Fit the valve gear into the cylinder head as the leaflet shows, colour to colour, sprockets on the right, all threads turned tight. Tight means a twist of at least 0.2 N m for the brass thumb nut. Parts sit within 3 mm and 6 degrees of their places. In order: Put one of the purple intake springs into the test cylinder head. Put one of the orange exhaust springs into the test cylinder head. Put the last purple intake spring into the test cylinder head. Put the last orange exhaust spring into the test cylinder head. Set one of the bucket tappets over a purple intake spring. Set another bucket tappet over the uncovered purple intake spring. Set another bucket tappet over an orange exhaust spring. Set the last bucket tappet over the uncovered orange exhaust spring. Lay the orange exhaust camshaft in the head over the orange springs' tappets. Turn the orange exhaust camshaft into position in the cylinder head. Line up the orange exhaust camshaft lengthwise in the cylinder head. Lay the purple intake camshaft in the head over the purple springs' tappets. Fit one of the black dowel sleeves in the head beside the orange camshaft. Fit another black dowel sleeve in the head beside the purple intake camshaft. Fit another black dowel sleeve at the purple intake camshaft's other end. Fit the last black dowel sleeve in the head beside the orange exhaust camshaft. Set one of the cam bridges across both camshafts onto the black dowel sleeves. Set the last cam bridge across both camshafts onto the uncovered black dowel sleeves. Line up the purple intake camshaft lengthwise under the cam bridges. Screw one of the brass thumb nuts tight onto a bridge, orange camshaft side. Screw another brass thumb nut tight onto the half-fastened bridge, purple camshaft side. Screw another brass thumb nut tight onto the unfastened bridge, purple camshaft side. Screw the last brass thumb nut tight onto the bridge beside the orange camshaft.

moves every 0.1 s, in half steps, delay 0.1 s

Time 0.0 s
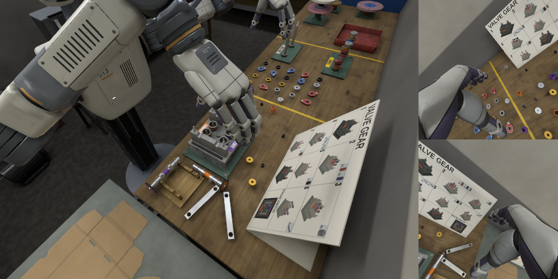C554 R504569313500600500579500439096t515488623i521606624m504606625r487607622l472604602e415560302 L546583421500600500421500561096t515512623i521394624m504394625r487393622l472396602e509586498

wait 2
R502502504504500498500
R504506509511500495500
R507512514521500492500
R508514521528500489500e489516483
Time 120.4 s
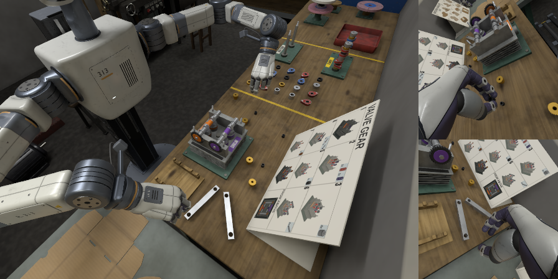C554 R468631291499600499600501505024t515528624i523566625m506567625r490540566l479539560e363594279 L538633408500600500539500592004t516465624i525447626m507445626r490459561l479460555e509595499

L421434447500534500500
L411458441501534502500
L404480436501534502500
L401494435500532500500e524488444
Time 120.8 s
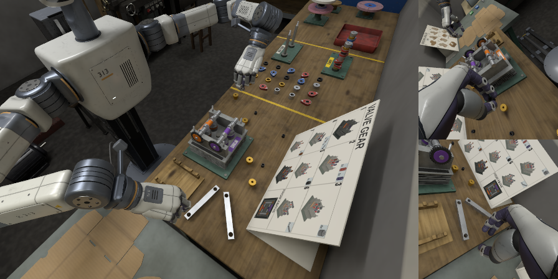C554 R468631291500600499600500505024t515528624i523566625m506567625r490540566l479539560e364594279 L521621397500600500560500580004t516465624i525447626m507445626r490459561l479460555e514591491

L401500435500530500500e523486438
L405500437498528501500
L422508449499524503500
L446514462499518503500
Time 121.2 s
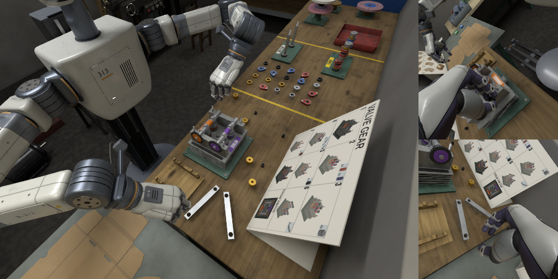C554 R468631291500600499600501505024t515528624i523566625m506567625r490540566l479539560e364594279 L501620384500600500576500566004t516465624i525447626m507445626r490459561l479460555e519589478

L472512480
hold
hold
L501500502t499494499m499503499r500500499
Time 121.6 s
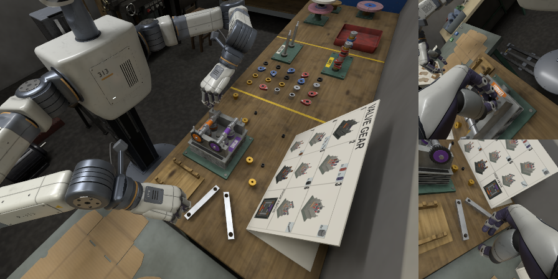C554 R468631291500600499600500505024t515528624i523566625m506567625r490540566l479539560e364594279 L496622380500600500579500561004t516465624i525447626m507445626r490459561l479460555e520590472

hold
hold
hold
L500502500
L499508498
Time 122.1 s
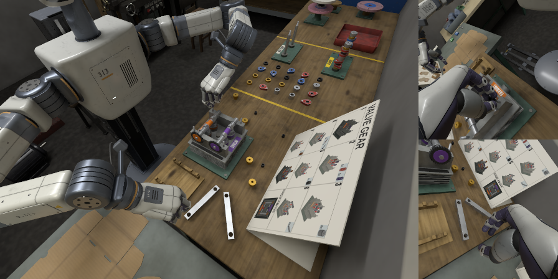C554 R468631291500600499600500505024t515528624i523566625m506567625r490540566l479539560e363594279 L496622381499600500579500561003t515465625i524448626m506445626r490459561l479460555e520590472

L499518498
L499528498
L500532500
L500530500
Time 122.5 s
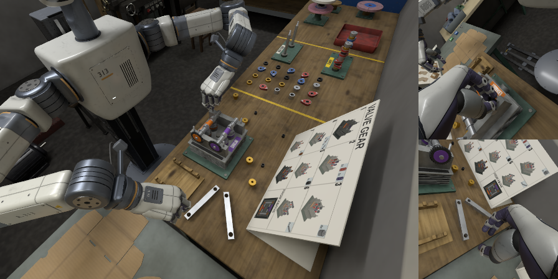C554 R468631291500600499600500505024t515528624i523566625m506567625r490540566l479539560e363594279 L496626380499600500579501561003t515465625i525448626m506445626r490459561l479460555e520591472

L500520500
hold
hold
L500500500
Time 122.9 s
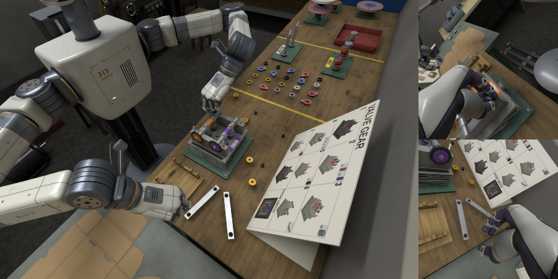C554 R468631291500600499600500505024t515528624i523566625m506567625r490540566l479539560e363594279 L496630380499600500579501561003t515465625i525448626m506445626r490459561l479460555e520593473

hold
Lt500497499i499501499m500502499
Lt500501500i500501500m500501500
Lt500502500i500498500m500498500
Lt500504500i500496500m500496500
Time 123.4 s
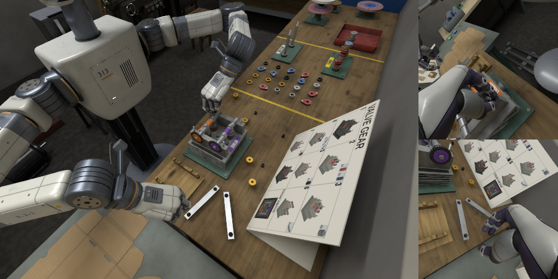C554 R468631291500600499600500505024t515528624i523566625m506567625r490540566l479539560e363594279 L496630380499600500579501561005t515466625i525447626m506445626r490459561l479460555e520593473

Lt500505500i501491500m500494500r500500501l500500501
Lt500502500i500491500m500495500r500500502l500500502
Lt500499500i499496500m500498500r500500503
Lm500500499l500500502
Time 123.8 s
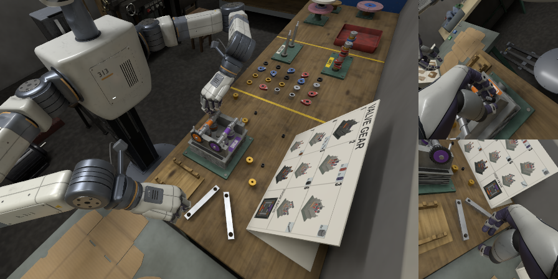C554 R468631291500600499600500505024t515528624i523566625m506567625r490540566l479539560e363594279 L496630380499600500579501561016t515470625i525439626m506439626r490459562l479460556e520593473

L500486500500498500500r500500502l500500502e499486498
L500462500500494500500r500500502
L517452507500486500500t500502500i500497500m500497500
L544460523500476500500l500501501
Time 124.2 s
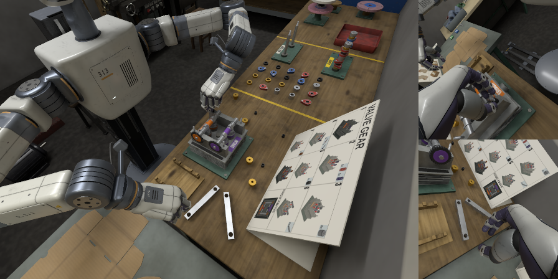C554 R468631291500600499600500505024t515528624i523566625m506567625r490540566l479539560e363594279 L496625380499600500577500564014t515468625i524439626m506439625r490459565l478460559e520591473

L574478537500468500500r500500501
L590490547500466500500
L593502548500468500500l501500500e481502552
L594512547502466499500e480502550
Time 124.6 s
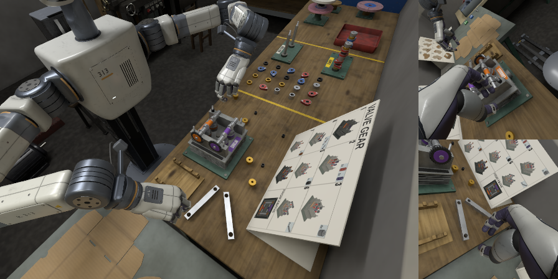C554 R468631291500600499600500505024t515528624i523566625m506567625r490540566l479539560e363594279 L511621388499600500562501579018t515470625i524436626m506436625r490459566l478461559e517590482

L590528543502464499500
L582546540500464500500
L571566536500466500500
L562580532501466497500
